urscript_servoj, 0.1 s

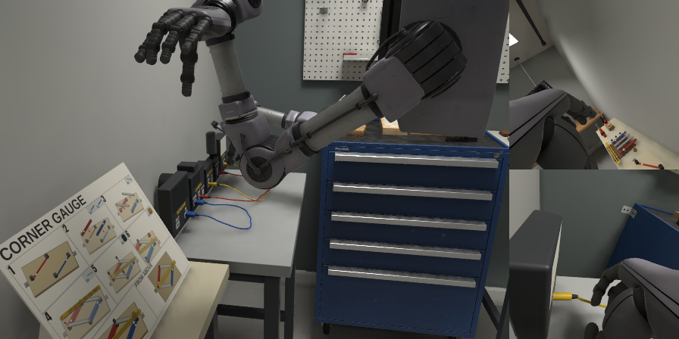R joints 39 16 59 155 88 -77, 633 -438 68, 31 -6 -95, -30 -95 -3, 11, tips 16 27 108, 22 63 108, 5 44 73, -11 40 65, -27 38 59. L joints 48 -5 117 -81 -107 19, 408 406 497, 12 51 -85, -6 -85 -52, 96, tips 15 12 123, 26 -105 124, 5 -106 125, -16 -106 122, -40 -102 103. Torso joints 527. Base. Camera 72 995 571, 30 -90 -32, -95 -32 0
servoj([0.6831, 0.2802, 1.0240, 2.7072, 1.5340, -1.3433]) # right
rq_move(225) # right
set_thumb([0.016, 0.027, 0.108]) # right
set_index([0.022, 0.063, 0.108]) # right
set_middle([0.005, 0.044, 0.073]) # right
set_ring([-0.011, 0.040, 0.065]) # right
set_little([-0.027, 0.038, 0.059]) # right
servoj([0.8349, -0.0802, 2.0500, -1.4130, -1.8597, 0.3382]) # left
rq_move(0) # left
set_thumb([0.015, 0.012, 0.123]) # left
set_index([0.026, -0.105, 0.124]) # left
set_middle([0.005, -0.106, 0.125]) # left
set_ring([-0.016, -0.106, 0.122]) # left
set_little([-0.040, -0.102, 0.103]) # left
set_torso([0.527])
set_base([0.000, 0.000, 0.0000])

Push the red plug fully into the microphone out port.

servoj([0.6861, 0.2845, 1.0205, 2.7063, 1.5314, -1.3449]) # right
rq_move(217) # right
set_thumb([0.016, 0.026, 0.109]) # right
set_index([0.023, 0.066, 0.109]) # right
set_middle([0.005, 0.044, 0.074]) # right
set_ring([-0.012, 0.040, 0.065]) # right
set_little([-0.027, 0.037, 0.060]) # right
servoj([0.8342, -0.0885, 2.0492, -1.4184, -1.8588, 0.3401]) # left
set_base([-0.007, 0.040, 0.0088])
